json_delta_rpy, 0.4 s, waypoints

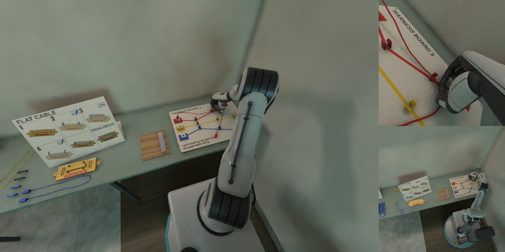R 679 -278 813, 0 0 -100, 94 34 0, 0, tips 25 57 155, 27 74 157, 9 64 89, -14 61 79, -31 59 72. Base. Camera 13 134 1580, 59 -18 -79, -29 -96 0

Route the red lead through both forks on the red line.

{"arm": {"position": {"x": -3.1, "y": 14.8, "z": -0.8}, "rotation": {"roll": 0.1, "pitch": 0.5, "yaw": -0.5}, "thumb": {"thumb_x": 0.9, "thumb_y": 8.2, "thumb_z": -4.1}, "index": {"index_x": 1.3, "index_y": -8.6, "index_z": -4.9}, "middle": {"middle_x": 0.0, "middle_y": 0.0, "middle_z": -0.1}, "ring": {"ring_x": -0.2, "ring_y": 0.4, "ring_z": -0.4}, "little": {"little_x": 0.7, "little_y": -0.2, "little_z": 0.6}}, "base": {"forward": 0.1, "left": 0.3, "turn_left": 0.0}}
